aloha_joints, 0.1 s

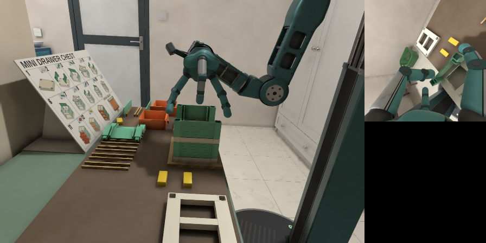R joints -18 5 115 93 -94 120, 287 300 201, -29 72 -63, 25 -58 -78, 106, tips 0 14 135, 73 42 152, -73 42 153. Torso joints 663. Base. Camera 138 769 345, 35 -86 -38, -92 -40 5
[-0.307, 0.079, 2.015, 1.632, -1.635, 2.087, 0.71, 0.000, 0.014, 0.135, 0.073, 0.042, 0.152, -0.073, 0.042, 0.153, 0.663, 0.000, 0.000, 0.000]

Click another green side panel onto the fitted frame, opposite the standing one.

[-0.307, 0.082, 2.017, 1.635, -1.635, 2.092, 0.71, 0.000, 0.014, 0.135, 0.073, 0.042, 0.151, -0.073, 0.043, 0.152, 0.663, 0.000, 0.000, 0.000]
